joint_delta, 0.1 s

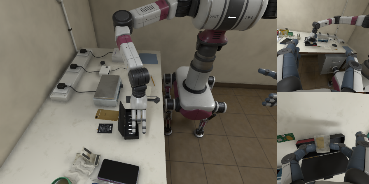R joints 82 64 85 88 -99 -63 22, 571 -433 59, 16 2 -99, 98 8 17, 33, tips 0 -27 129, 23 90 139, 0 24 131, -23 90 139. L joints 115 28 35 80 39 -72 -32, 558 49 305, -22 -97 -9, -97 21 12, 126, tips 0 76 145, 23 -74 147, 0 -74 147, -23 -74 147. Torso joints 203. Camera 1028 -404 701, -70 -5 -71, -7 100 1

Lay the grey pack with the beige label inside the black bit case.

R494517495472505545450485t500502499i500499501m500496499r500501500 L501500500501500500500500
